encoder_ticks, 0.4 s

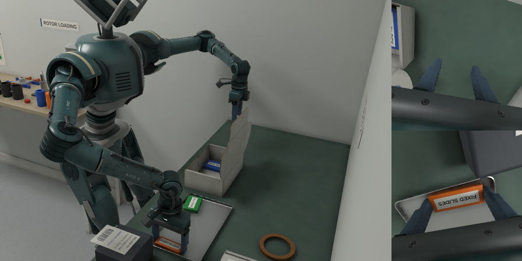R joints 76 56 -105 88 83 -63 -52, 460 -337 820, -1 1 -100, -100 6 1, 85. L joints 95 67 -104 108 89 -82 41, 426 329 971, -1 1 -100, 0 100 1, 50. Torso joints 444. Base. Camera 858 -1064 1592, -37 82 -44, 91 42 3
2912,2683,850,3047,2991,1329,1461,85,3132,2805,867,3275,3059,1119,2516,50,444,0,0,2048

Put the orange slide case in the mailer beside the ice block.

3004,2726,858,3122,3025,1241,1473,78,3132,2805,867,3275,3059,1119,2516,50,443,0,0,2048
